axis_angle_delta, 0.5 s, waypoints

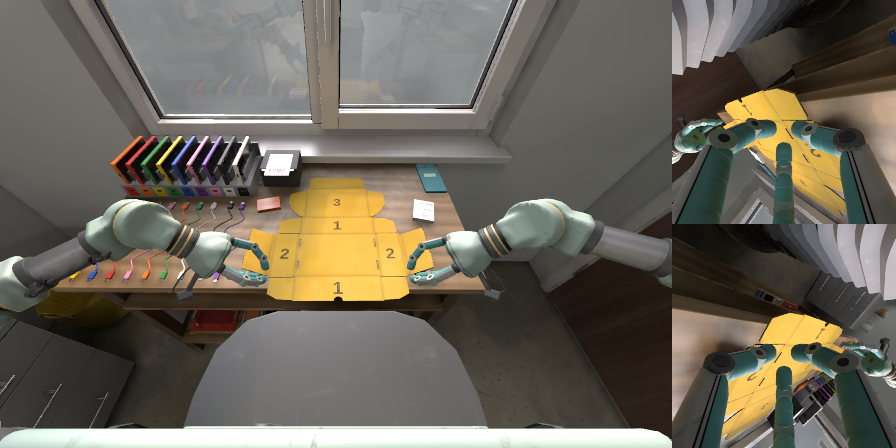R 376 -182 55, 0 70 -72, 0 72 70, 19, tips 0 -18 147, 15 9 147, -15 9 147. L 375 173 55, 0 -69 -72, 0 72 -69, 19, tips 0 18 146, 15 -9 147, -15 -9 147. Base. Head 0 49. Camera 102 0 540, 65 0 -76, 0 -100 0

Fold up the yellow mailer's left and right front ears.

right position: 0.0 0.4 -1.6; rotation: 0.44 0.70 0.56 0.2; gripper: 1.9; thumb: 0.0 0.0 0.0; index: 0.0 0.0 0.0; middle: 0.0 0.0 0.0
left position: 0.0 -0.6 -1.6; rotation: -0.99 -0.07 0.13 0.4; thumb: 0.0 0.0 0.0; index: 0.0 0.0 0.0; middle: 0.0 0.0 0.0
base: 0.0 0.0 0.0
